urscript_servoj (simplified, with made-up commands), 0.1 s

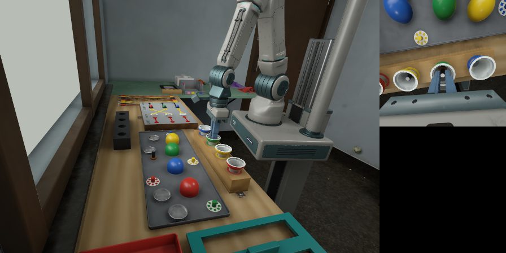R joints -23 16 6 142 -5 22 29, 328 145 86, 0 0 -100, 9 -100 0, 11. Torso joints 497. Camera 525 828 408, -13 -91 -39, -99 11 8
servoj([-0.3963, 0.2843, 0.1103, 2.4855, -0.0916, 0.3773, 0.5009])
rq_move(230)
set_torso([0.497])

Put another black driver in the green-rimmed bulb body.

rq_move(195)
